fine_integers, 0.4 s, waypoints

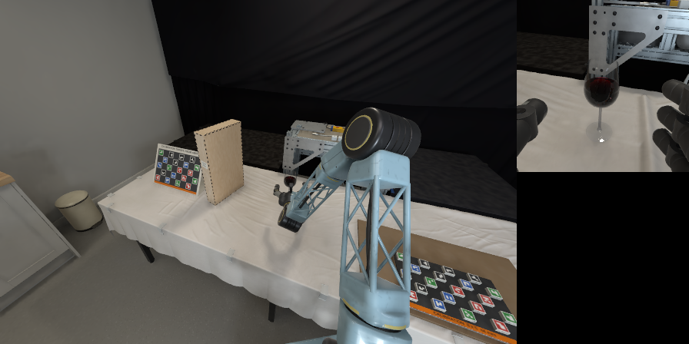R 797 -92 951, 94 -29 -18, -30 -95 0, 120, tips 0 -72 176, 30 70 178, 0 70 178, -30 71 178. Base. Head -8 33. Camera 28 191 1588, 83 -11 -55, -13 -99 0
79663,-9162,95073,22453,-3416,18768,11957,0,-7246,17610,3035,7006,17825,0,7040,17843,-3034,7053,17841,0,0,0,-1349,5830

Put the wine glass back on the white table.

done
